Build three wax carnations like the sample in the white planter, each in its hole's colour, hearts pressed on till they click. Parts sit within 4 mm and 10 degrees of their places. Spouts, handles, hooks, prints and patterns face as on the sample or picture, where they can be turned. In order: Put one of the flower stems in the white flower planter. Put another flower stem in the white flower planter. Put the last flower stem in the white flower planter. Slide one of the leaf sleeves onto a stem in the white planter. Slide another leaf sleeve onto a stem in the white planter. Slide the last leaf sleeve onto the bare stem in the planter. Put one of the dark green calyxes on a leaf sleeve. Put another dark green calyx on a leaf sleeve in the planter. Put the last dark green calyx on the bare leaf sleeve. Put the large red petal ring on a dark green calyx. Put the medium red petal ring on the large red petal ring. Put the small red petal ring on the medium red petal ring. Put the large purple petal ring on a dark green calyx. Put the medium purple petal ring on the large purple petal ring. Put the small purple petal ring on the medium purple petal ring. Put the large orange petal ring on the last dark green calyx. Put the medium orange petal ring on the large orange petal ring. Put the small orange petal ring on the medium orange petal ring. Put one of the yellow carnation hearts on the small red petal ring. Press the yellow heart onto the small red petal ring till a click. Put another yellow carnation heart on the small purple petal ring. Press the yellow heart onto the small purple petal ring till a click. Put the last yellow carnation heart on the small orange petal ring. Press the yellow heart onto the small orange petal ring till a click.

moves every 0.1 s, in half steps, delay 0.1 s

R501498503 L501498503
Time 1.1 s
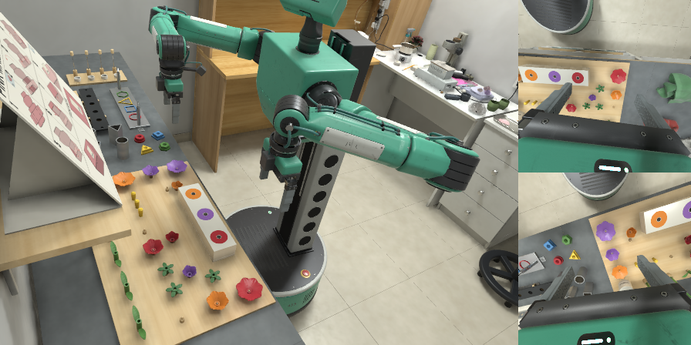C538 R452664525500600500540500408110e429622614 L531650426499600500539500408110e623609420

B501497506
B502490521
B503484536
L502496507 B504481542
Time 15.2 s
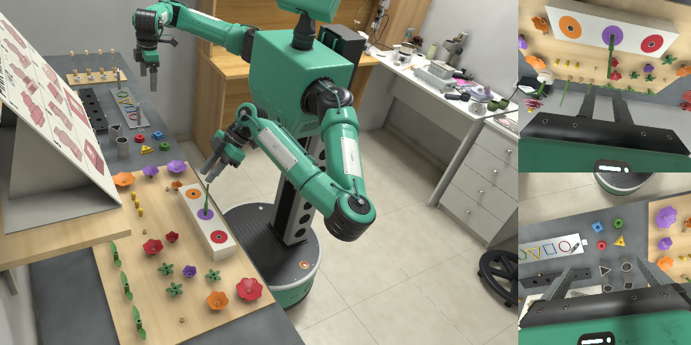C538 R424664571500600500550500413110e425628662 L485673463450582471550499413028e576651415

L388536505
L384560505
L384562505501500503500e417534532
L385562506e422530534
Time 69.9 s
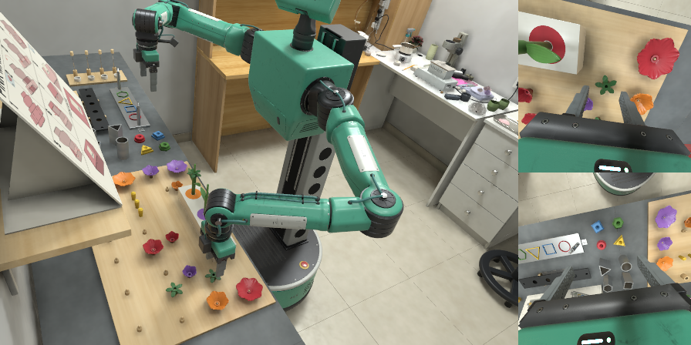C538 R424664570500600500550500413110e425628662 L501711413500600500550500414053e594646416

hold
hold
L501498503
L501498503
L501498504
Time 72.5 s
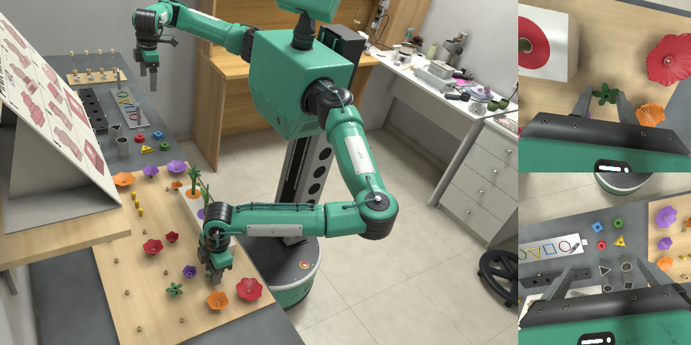C538 R424664570500600500550500413110e425628662 L501720413500600500550500413042e592647416

L502490501
L501490503
L501486503
L501480503
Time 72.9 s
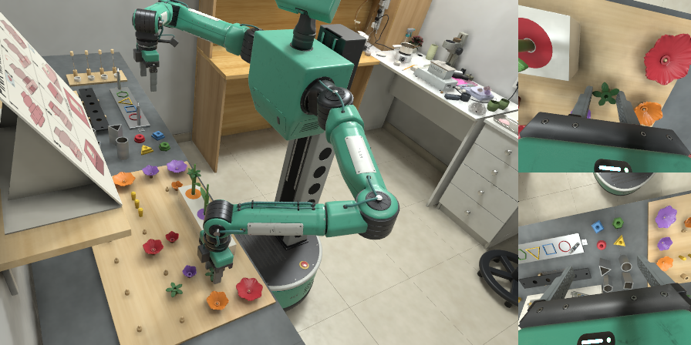C538 R424664570500600500550500413110e425628662 L501719413500600500550500413042e593647416

L501472503
L497456514
L489436536
L480426563
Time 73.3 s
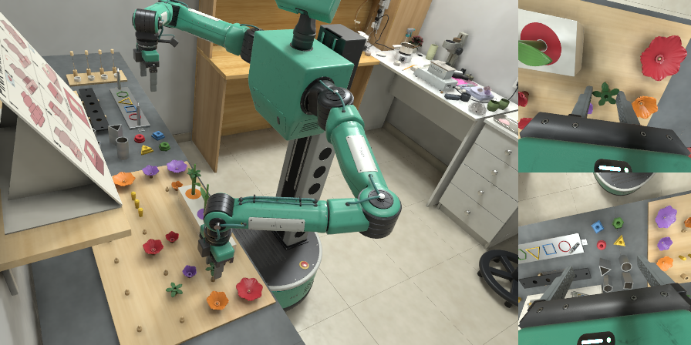C538 R424664570500600500550500413110e425628662 L500712414500600500550500413042e593645416

L474426584
L472428592e455484495
L471430594
L470430596
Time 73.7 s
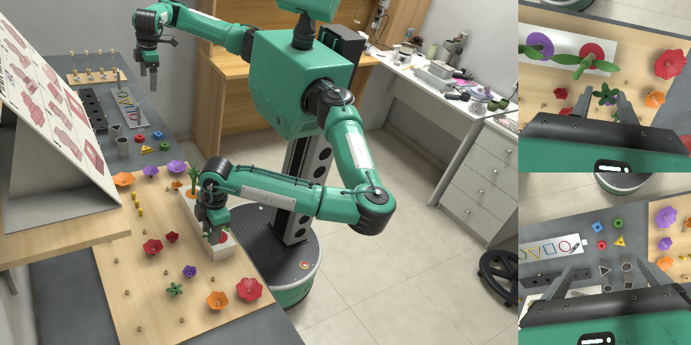C538 R424664571500600500550500413110e425628662 L495696431500600500550500413042e587642415

L471430594
L472432590
L474438584
L480460567
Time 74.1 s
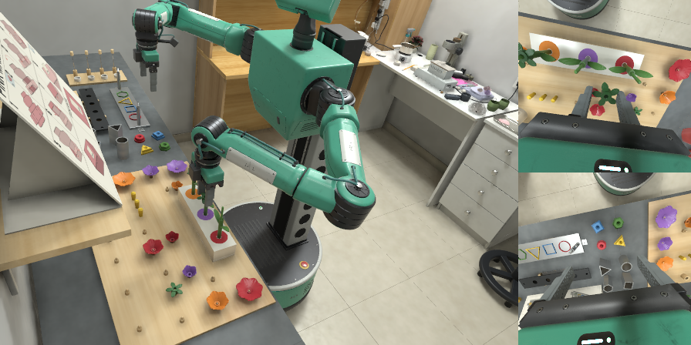C538 R424664571500600500550500413110e425628662 L488681451500600500550500413042e572639414

L490490541
L497508520e484498503
hold
hold
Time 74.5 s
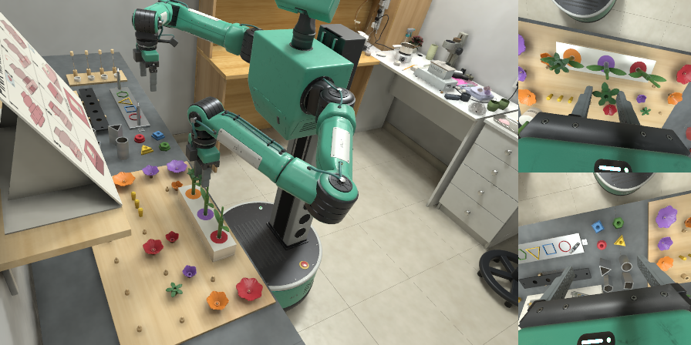C538 R423664571500600500550500413110e425627662 L485677461500600500550500413042e564638415

hold
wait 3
L503498499
hold
hold
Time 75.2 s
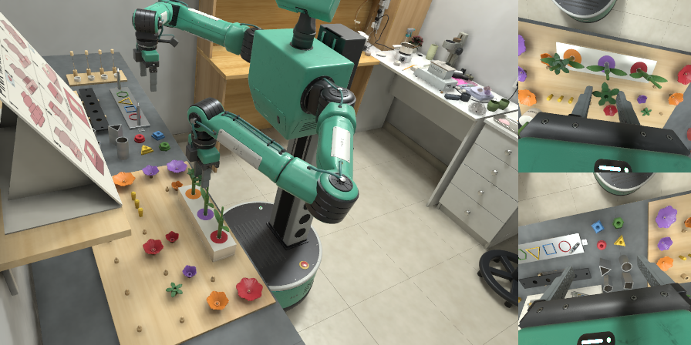C538 R424664571500600500550500413110e425627662 L485677461500600500550500413042e564638415

hold
L511500506
L519502511
L519504511
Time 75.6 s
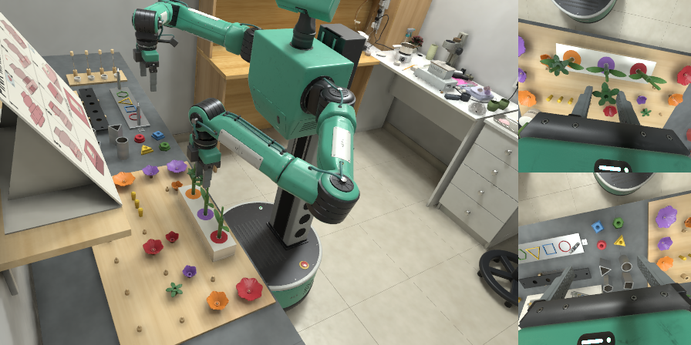C538 R423664571500600500550500413110e425627662 L486678462500600500550500413042e565638415

L518504510
L513504507500498500500
L507504505
L505508504
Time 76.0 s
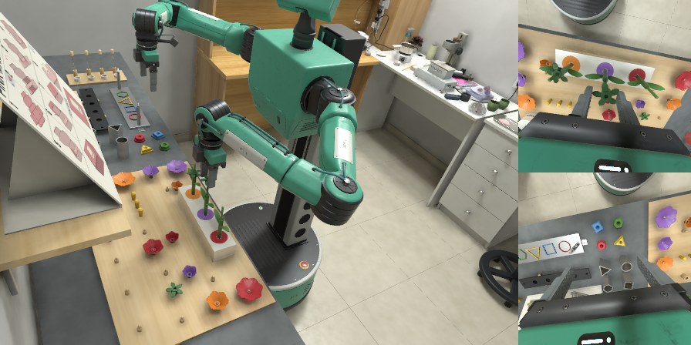C538 R424664571500600500550500413110e425627662 L489679464500600500550500413042e567638415

L504516501
L502524501
L502532501
L502538501
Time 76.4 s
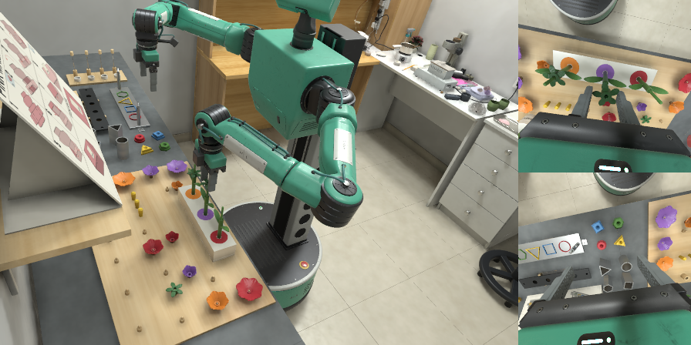C538 R424664571500600500550500413110e425627662 L489683464500600500550500414042e567640415

L502540501
L502532501
L502520501
L502510501
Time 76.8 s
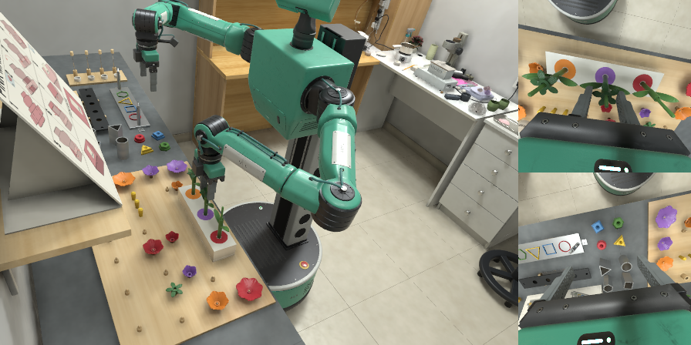C538 R424664571500600500550500413110e425627662 L489691464500600500550500414042e568644415

hold
hold
L502498501500500500512
hold
hold
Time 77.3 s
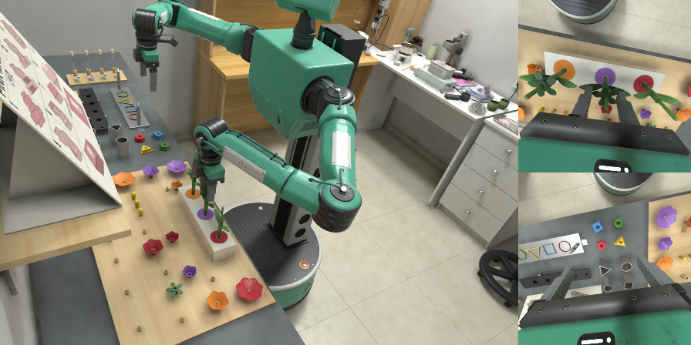C538 R424664571500600500550500413110e425627662 L489692464500600500550500414043e568644415

hold
L501488503
L502472501
L500446494
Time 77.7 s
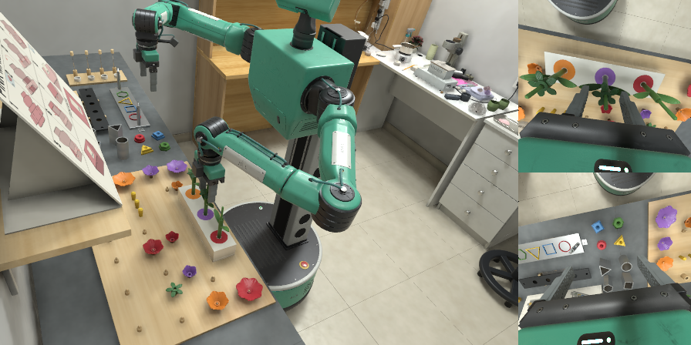C538 R424664571500600500550500413110e425627662 L489691464500600500550500414054e568644415

L498416482e497462497
L493426455
L485474416
L480524393
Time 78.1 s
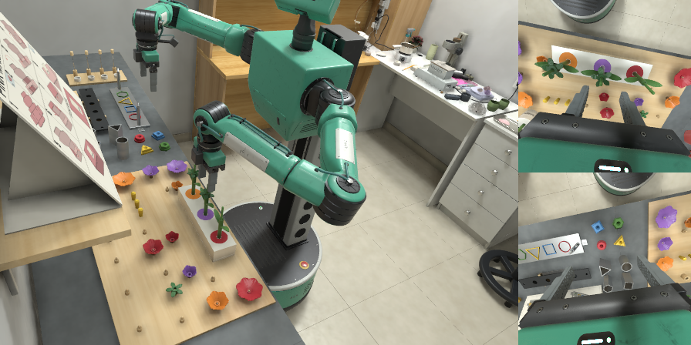C538 R424664571500600500550500413110e425628662 L488678461500600500550500414054e569638415

L484560390
L484576397
L483578398
L483578398e499518502
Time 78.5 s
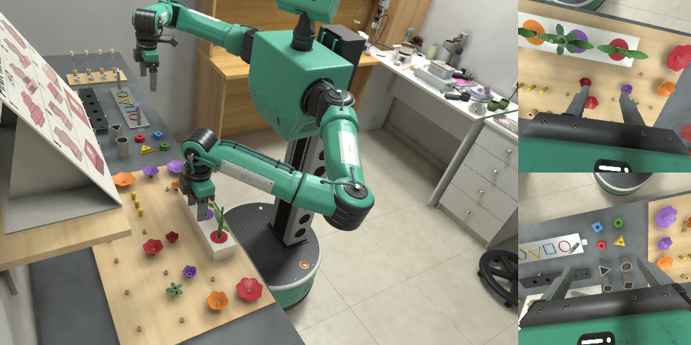C538 R424664570500600500550500413110e425628662 L484685438500600501550501414054e574642414

L483580398
L482578400497502501500
L485574405
L487560423
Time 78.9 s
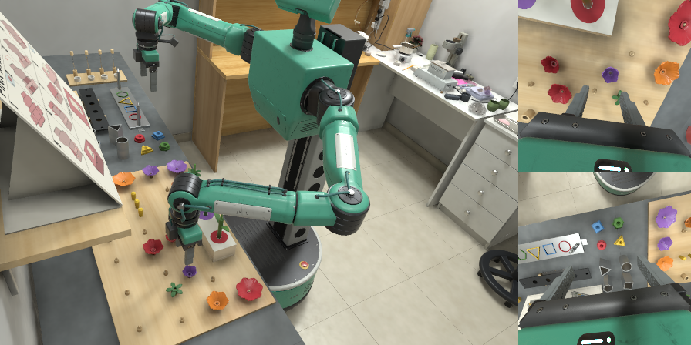C538 R424664571500600500550500413110e425628662 L480704412500600501550501413054e573646415

L492540451
L496522475
L499506491
hold
